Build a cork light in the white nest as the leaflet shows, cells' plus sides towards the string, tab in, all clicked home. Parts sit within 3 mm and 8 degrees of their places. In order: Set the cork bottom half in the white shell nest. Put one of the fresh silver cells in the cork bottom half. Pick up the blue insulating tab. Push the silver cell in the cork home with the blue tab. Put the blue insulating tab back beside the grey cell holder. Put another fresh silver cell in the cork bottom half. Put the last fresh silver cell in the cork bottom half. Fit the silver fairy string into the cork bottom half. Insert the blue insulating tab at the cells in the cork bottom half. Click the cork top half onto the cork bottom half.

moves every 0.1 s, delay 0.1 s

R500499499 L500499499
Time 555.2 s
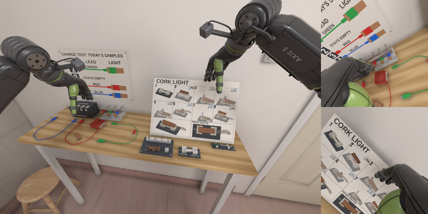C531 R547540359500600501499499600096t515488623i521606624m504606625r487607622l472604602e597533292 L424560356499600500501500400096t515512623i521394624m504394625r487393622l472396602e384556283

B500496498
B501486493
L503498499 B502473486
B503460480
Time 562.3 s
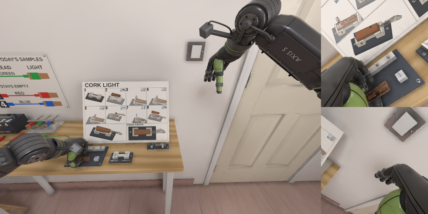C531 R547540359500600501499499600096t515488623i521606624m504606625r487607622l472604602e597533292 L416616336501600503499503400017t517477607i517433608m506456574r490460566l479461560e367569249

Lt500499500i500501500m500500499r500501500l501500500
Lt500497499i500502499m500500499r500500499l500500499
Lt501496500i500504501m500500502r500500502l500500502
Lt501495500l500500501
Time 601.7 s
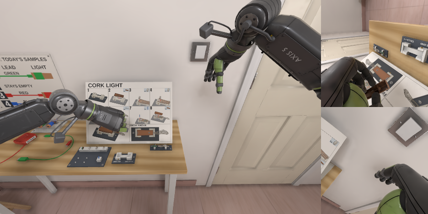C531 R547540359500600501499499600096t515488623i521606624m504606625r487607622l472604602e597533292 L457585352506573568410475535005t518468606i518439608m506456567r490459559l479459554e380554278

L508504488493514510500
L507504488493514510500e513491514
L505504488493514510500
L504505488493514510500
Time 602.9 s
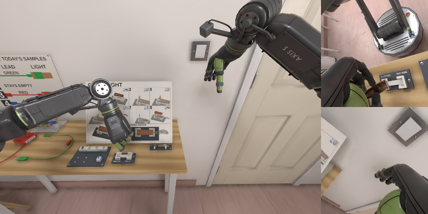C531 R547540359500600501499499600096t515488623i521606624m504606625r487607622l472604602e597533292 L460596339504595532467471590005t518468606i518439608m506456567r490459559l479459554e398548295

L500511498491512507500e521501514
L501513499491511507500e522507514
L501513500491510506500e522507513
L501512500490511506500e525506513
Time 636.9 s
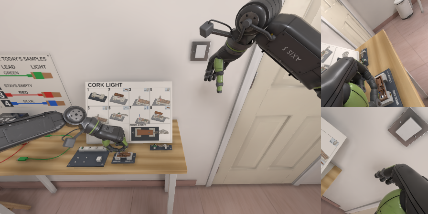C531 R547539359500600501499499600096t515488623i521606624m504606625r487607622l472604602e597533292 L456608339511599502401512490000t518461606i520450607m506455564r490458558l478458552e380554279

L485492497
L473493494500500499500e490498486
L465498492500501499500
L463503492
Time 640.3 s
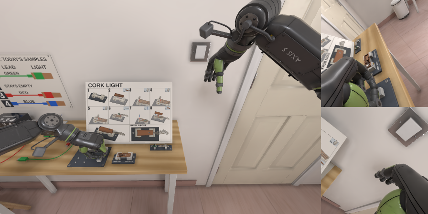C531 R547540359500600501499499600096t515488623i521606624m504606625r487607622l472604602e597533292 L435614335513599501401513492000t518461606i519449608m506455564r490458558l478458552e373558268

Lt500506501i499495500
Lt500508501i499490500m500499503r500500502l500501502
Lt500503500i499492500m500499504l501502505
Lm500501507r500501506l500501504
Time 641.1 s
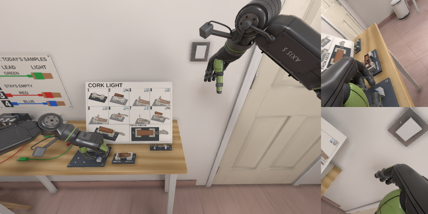C531 R547540359500600501499499600096t515488623i521606624m504606625r487607622l472604602e597533292 L435614335513599501401513492005t518467606i518438608m507456572r490460566l478460558e373558268

Lm500500502r500500502l501500501
hold
L501497499m500500502
L501493499l500501501
L500490499m500501501
L500489499500499500500
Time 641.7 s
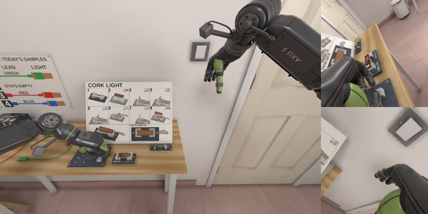C531 R547540359500600501499499600096t515488623i521606624m504606625r487607622l472604602e597533292 L435612335513599501401513491005t518467606i518438608m507456574r490460566l479461559e373557268

L501490500500493501500e498493495
L500493500499486501500e495491489
L498494502499477502500e493494485
L495493505499470503500e492496482
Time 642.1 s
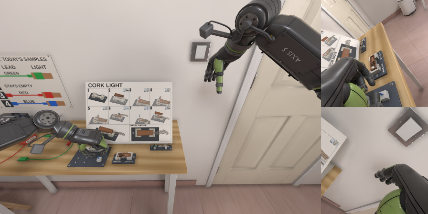C531 R547540359500600501499499600096t515488623i521606624m504606625r487607622l472604602e597533292 L434609336511599502403512477004t518467606i518438608m507457574r490460566l478461560e371554264

L493492510499467503500e494493485
L490493514498467502500e497491491
L488496517498467502500
L487498518498467502500
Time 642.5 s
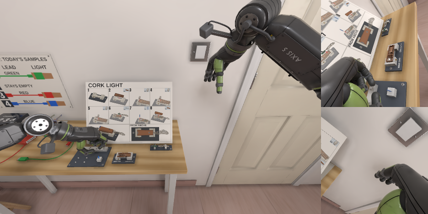C531 R547540359500600501499499600096t515488623i521606624m504606625r487607622l472604602e597533292 L429606342505600505429507430004t518467606i518438608m507457574r490460566l478461560e370551260

L489500516497466501500
L491503513497466501500
L494505509497466501500
L496505505497467501500
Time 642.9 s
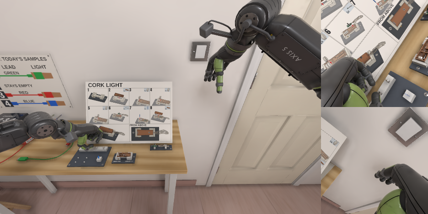C531 R547540359500600501499499600096t515488623i521606624m504606625r487607622l472604602e597533292 L425607348501600503465503406004t518467606i518438608m507457574r490460566l478461560e371549263

L498504502498473501500e507494513
L500502501498481501500
L500501500499489500500
hold
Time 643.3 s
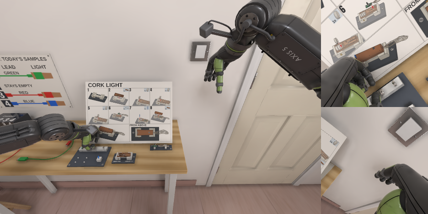C531 R547540359500600501499499600096t515488623i521606624m504606625r487607622l472604602e597533292 L424609349500600500500500400004t518467606i518438608m507457574r490460566l478461560e373547267

L500500498
hold
hold
hold
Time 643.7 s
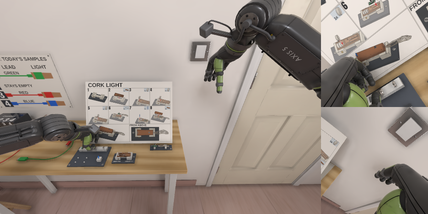C531 R547540359500600501499499600096t515488623i521606624m504606625r487607622l472604602e597533292 L424609349500600500501500400004t518467606i518438608m507457574r490460566l478461560e373547267

L503504500
L504508500499501501500
L503509499
L501508499500500500500
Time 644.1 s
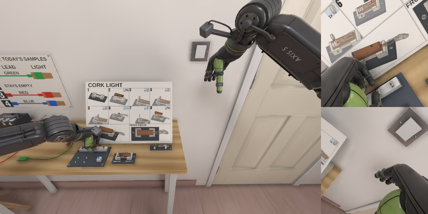C531 R547540359500600501499499600096t515488623i521606624m504606625r487607622l472604602e597533292 L425613349499600499500499400004t518467606i518438608m507457574r490460566l478461560e374548268

L501505499
L500503499
hold
hold
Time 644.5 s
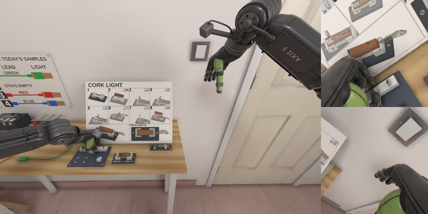C531 R547540359500600501499499600096t515488623i521606624m504606625r487607622l472604602e597533292 L425614349500600500500500400004t518467606i518438608m507457574r490460566l478461560e374549268

Lt500495501i501506500
hold
Lt500496500
L501499499t500501499i500502498
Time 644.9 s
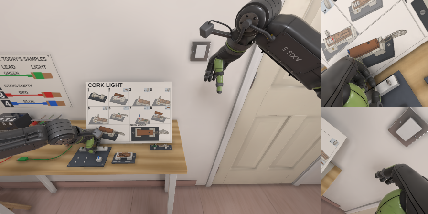C531 R547540359500600501499499600096t515488623i521606624m504606625r487607622l472604602e597533292 L425614349500600500500500400001t518465608i518441610m507457574r490460566l478461560e374549268

Lt500500498i500503497m500500498r500500497l501500498
Lm500500497
Lt500499499m500500497r500500497l501500497
Lm500500497r500500497l500499498
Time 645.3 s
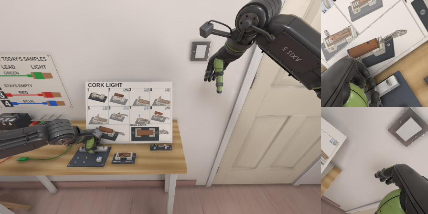C531 R547540359500600501499499600096t515488623i521606624m504606625r487607622l472604602e597533292 L425614349500600500500500400002t518466606i518441608m507457572r490460564l479461557e374549268

Lm500500497l500499498
Lr500499498
hold
Lr500499499
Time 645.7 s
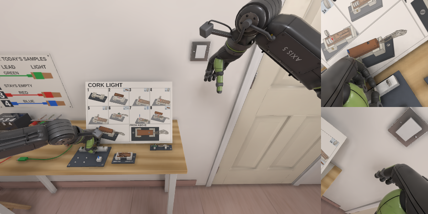C531 R547540359500600501499499600096t515488623i521606624m504606625r487607622l472604602e597533292 L425614349500600500500500400001t518466606i518442607m507457569r490459561l479460555e374549268

Lt500498500
Li500502500
L500498499
L500496499
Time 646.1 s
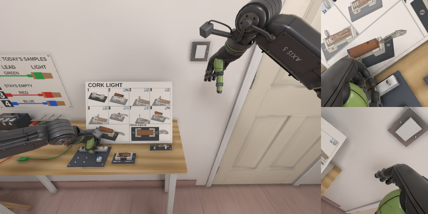C531 R547540359500600501499499600096t515488623i521606624m504606625r487607622l472604602e597533292 L425614349500600500500500400000t518465606i518443608m507457569r490459561l479460555e374549268

L500493499t500498499i500503499
L501492499
L506489498
L512487496t500497499
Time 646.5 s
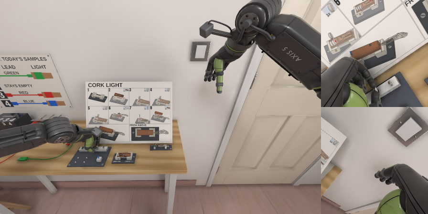C531 R547540359500600501499499600096t515488623i521606624m504606625r487607622l472604602e597533292 L427610348500600500500500400000t518465606i518443608m507457569r490459561l479460555e374548268

L524487491
L535489488e510491515
L541493486e514489520
L543497485
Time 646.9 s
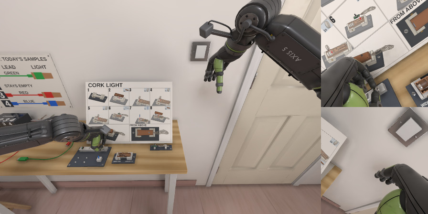C531 R547540359500600501499499600096t515488623i521606624m504606625r487607622l472604602e597533292 L441607343500600500500500400000t517465607i518443608m507457569r490459561l479460555e378545273

L539502486
L533505488499500500500
L522507491
L512507495
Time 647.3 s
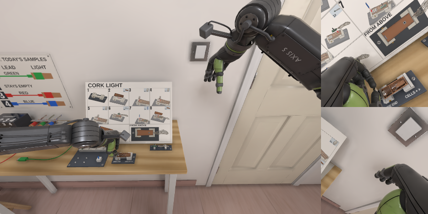C531 R547540359500600501499499600096t515488623i521606624m504606625r487607622l472604602e597533292 L453610339499600499500499400000t517465607i518443608m507457569r490459561l479460555e384544282

L505506497
hold
hold
hold
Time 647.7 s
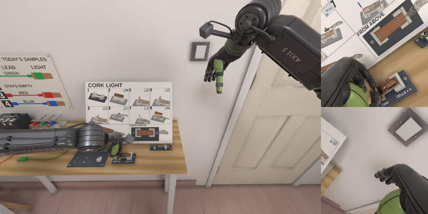C531 R547540359500600501499499600096t515488623i521606624m504606625r487607622l472604602e597533292 L454611339500600499500499400000t517465607i518443608m507457569r490459561l479460555e385545283

L500500499501496496500
L500501499502492492500
L500502499501493493500
L500502499
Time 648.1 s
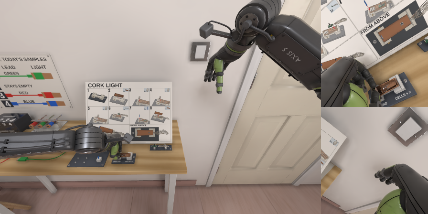C531 R547540359500600501499499600096t515488623i521606624m504606625r487607622l472604602e597533292 L454612339508600501508500400000t517465607i518443608m507457569r490459561l479460555e383547282

L500501500
L500501499
hold
hold
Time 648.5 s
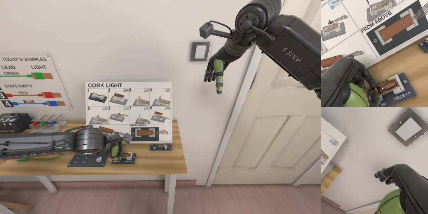C531 R547540359500600501499499600096t515488623i521606624m504606625r487607622l472604602e597533292 L454613339508600501508500400000t517465607i518443608m507457569r490459561l479460555e383547282

hold
L500500499
L500501499
hold
L500500499
L499500499
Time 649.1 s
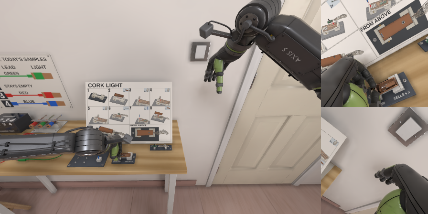C531 R547540359500600501499499600096t515488623i521606624m504606625r487607622l472604602e597533292 L454613339508600501508500400000t517465607i518443608m507457569r490459561l479460555e383548282

Lt500498499i500502499
L500500499t500499500i500501500
Lt500501500i500499500e503497502
Lt500504500i500497500
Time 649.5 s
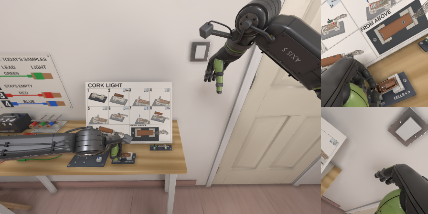C531 R547540359500600501499499600096t515488623i521606624m504606625r487607622l472604602e597533292 L454613339508600501508500400000t517465607i518443608m507457569r490459561l479460555e383547282

hold
Lt500503500
Li499498501
hold
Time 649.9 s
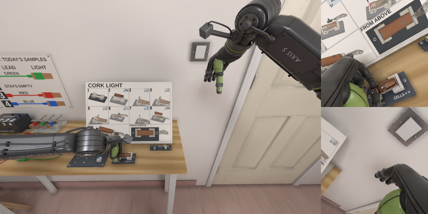C531 R547540359500600501499499600096t515488623i521606624m504606625r487607622l472604602e597533292 L454614339508600501508500400005t517468606i518440608m507457569r490459561l479460555e384547282

Lt500501501i499498501
hold
Li499498501
Li499498501
L500496500
L499491500
L495485502501501501500t500499500i500498500m500500501r500500501l500500501
L489481504500502502500i500500499m500500503r500500502l500500502
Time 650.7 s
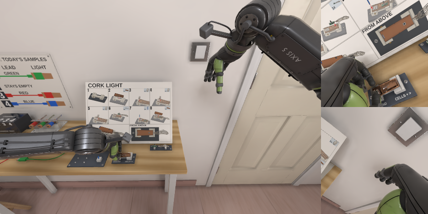C531 R547540359500600501499499600096t515488623i521606624m504606625r487607622l472604602e597533292 L453609339507600501507501400006t517469607i518438609m507457569r490459561l478460556e383546281

L476482510500503503500m500500504
L464485516500503503500m500500504r500500502l500500502
L459494518500503503500r500500502e487500481
L462503516500503503500r500500502e490502485
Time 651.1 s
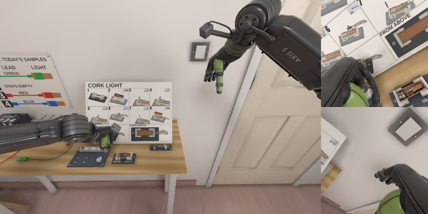C531 R547540359500600501499499600096t515488623i521606624m504606625r487607622l472604602e597533292 L440605345503600500504500400005t517468607i518438608m507457573r490459564l478460558e378544274

L474510510500503503500l501500501
L487511505500502502500m499499501r500501501
L496508502r500501501
Ll500501501
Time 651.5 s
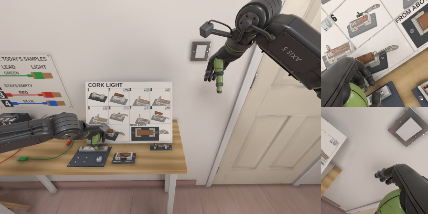C531 R547540359500600501499499600096t515488623i521606624m504606625r487607622l472604602e597533292 L432609349500600500500500400005t517468607i518438608m506456574r490460566l479460559e376546272

L500500499
hold
hold
hold
L502504500
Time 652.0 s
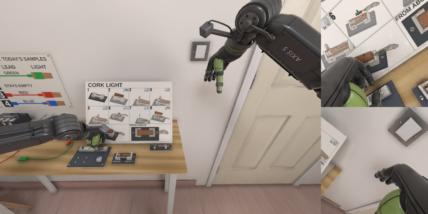C531 R547540359500600501499499600096t515488623i521606624m504606625r487607622l472604602e597533292 L432609349500600500500500400005t517468607i518438608m506456574r490460566l478461560e376546272

L503508500
L503509499500500501500
L502507499
L501505499
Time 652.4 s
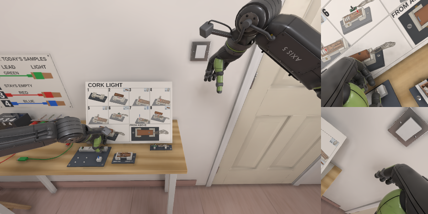C531 R547540359500600501499499600096t515488623i521606624m504606625r487607622l472604602e597533292 L433613349499600500500500400005t517468607i518438608m506456574r490460566l478461560e377547273

L500503499
hold
hold
Lt500495500i501505500
hold
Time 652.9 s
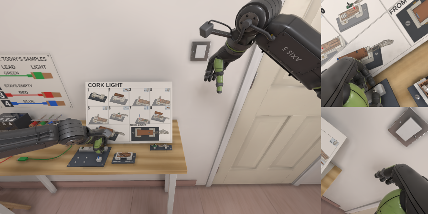C531 R547540359500600501499499600096t515488623i521606624m504606625r487607622l472604602e597533292 L433614349499600500500500400004t517467607i518439608m506456574r490460566l478461560e377548273

Li500505500
Lt500502499i500501499
Lt500500498i500503498m500500498r500500499l501500499
Lm500500497r500500497l501500497
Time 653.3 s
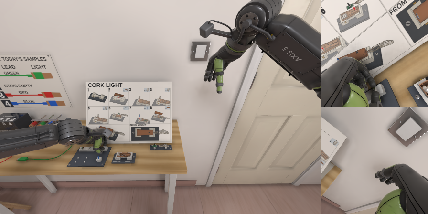C531 R547540359500600501499499600096t515488623i521606624m504606625r487607622l472604602e597533292 L433614349499600500500500400001t517466606i518442608m506456574r490460566l479461559e377548273

Lm500500497
Lt500499500m500500497r500500497
Lt500498500i500502500m500500497r500499498l500499498
Lr500499498
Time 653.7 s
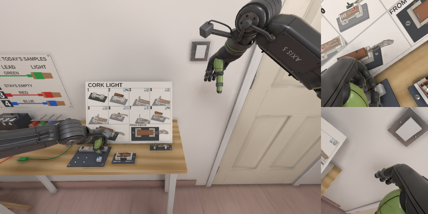C531 R547540359500600501499499600096t515488623i521606624m504606625r487607622l472604602e597533292 L433614349499600500500500400001t517466606i519443607m506456570r490460563l479461557e377548273

hold
Lt501497499
hold
Li501503499
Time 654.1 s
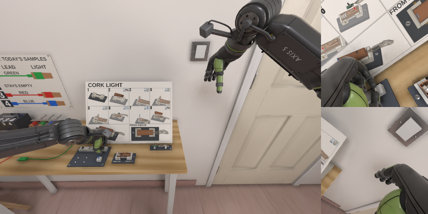C531 R547540359500600501499499600096t515488623i521606624m504606625r487607622l472604602e597533292 L433614349499600500500500400000t517465606i518443608m506456569r490459561l479460555e377548273

L500498499
L500496499
L500494500
L501492499
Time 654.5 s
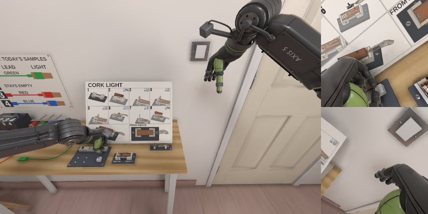C531 R547540359500600501499499600096t515488623i521606624m504606625r487607622l472604602e597533292 L433613349499600500500500400000t518465607i519444608m506456569r490459561l479460555e377548273

L506488497
L514485493
L527486488
L538490483e512491516
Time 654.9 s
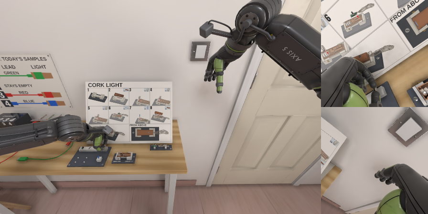C531 R547540359500600501499499600096t515488623i521606624m504606625r487607622l472604602e597533292 L437609347499600500501500400000t518465607i519444608m506456569r490459561l479460555e378546275

L541496481e516491520
L537502483e518494521
L526507488
L515509492
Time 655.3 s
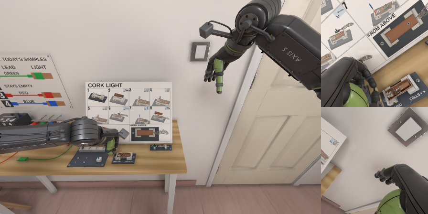C531 R547540359500600501499499600096t515488623i521606624m504606625r487607622l472604602e597533292 L453608340499600501500501400000t518465607i519444608m506456569r490459561l479460555e385543283

L506506496
L502503498
hold
hold
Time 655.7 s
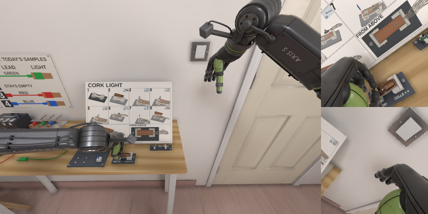C531 R547540359500600501499499600096t515488623i521606624m504606625r487607622l472604602e597533292 L455611339499600500500500400000t518465607i519444608m506456569r490459561l479460555e386544284

hold
L500500499500495504500
L501500499500490508500
L502500499500492507500
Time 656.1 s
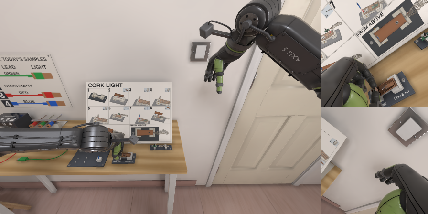C531 R547540359500600501499499600096t515488623i521606624m504606625r487607622l472604602e597533292 L455611339494600500507501400000t518465607i519444608m506456569r490459561l479460555e390543287

L501500499
hold
hold
hold
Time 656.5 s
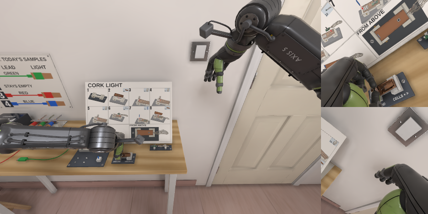C531 R547540359500600501499499600096t515488623i521606624m504606625r487607622l472604602e597533292 L455611339491600500510501401000t518465607i519444608m506456569r490459561l479460555e391543289

hold
L500499500
L499500500
hold
L499501499
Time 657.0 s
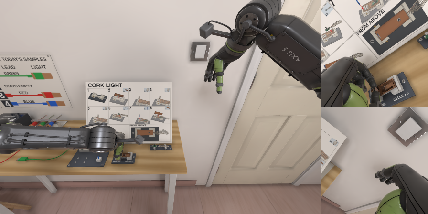C531 R547540359500600501499499600096t515488623i521606624m504606625r487607622l472604602e597533292 L455612339491600500510501401000t518465607i519444608m506456569r490459561l479460555e391543289

hold
L500501499
L500502499
hold
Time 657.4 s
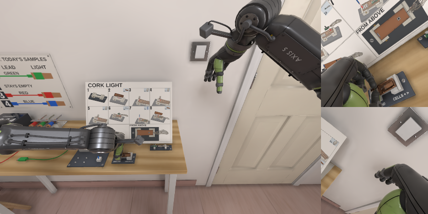C531 R547540359500600501499499600096t515488623i521606624m504606625r487607622l472604602e597533292 L455613339491600500510501401000t518465606i519444608m506456569r490459561l479460555e391544289

L500501499
L500501499t500498499i500502498
Lt500499500i500501500
Lt500501500i500499500
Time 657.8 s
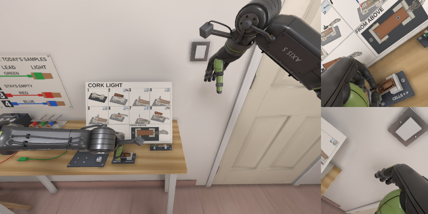C531 R547540359500600501499499600096t515488623i521606624m504606625r487607622l472604602e597533292 L455613339491600500510501401000t518465606i519444608m506456569r490459561l479460555e391544289

Lt500504500i500496500
hold
Lt500501500
Li500498501
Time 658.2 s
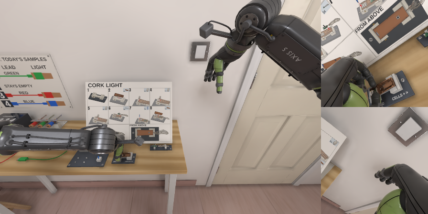C531 R547540359500600501499499600096t515488623i521606624m504606625r487607622l472604602e597533292 L455613339491600500510501401004t518468606i519441607m506456569r490459561l479460555e391544289

hold
hold
L500495499501502498500i499499502
L500491497501504496500i499498502
L500491493500505494500i499498500m500500501r500500501l500500501
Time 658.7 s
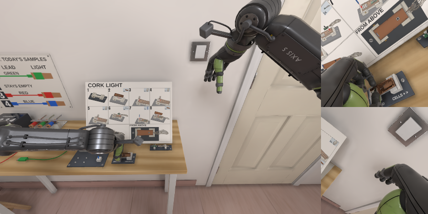C531 R547540359500600501499499600096t515488623i521606624m504606625r487607622l472604602e597533292 L455611338495600501506501400004t518467606i518439609m506456569r490459561l479460555e389544287

L500495490500506494500m500500503r500500502l500500502
L500500493500504496500i500500499m500500504
L500503497m500501503r500500502l500500502
L500503500m500500502r500500502l500500502
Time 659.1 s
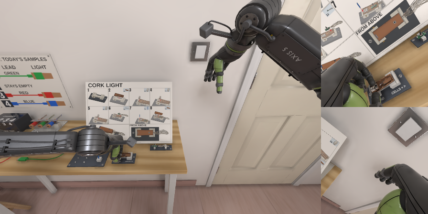C531 R547540359500600501499499600096t515488623i521606624m504606625r487607622l472604602e597533292 L456611336500600501502501400005t518467606i518438608m506457572r490459563l478460557e385545284

L500503500m500500502r500500502
Lr500500502
Ll500501501
L500498499
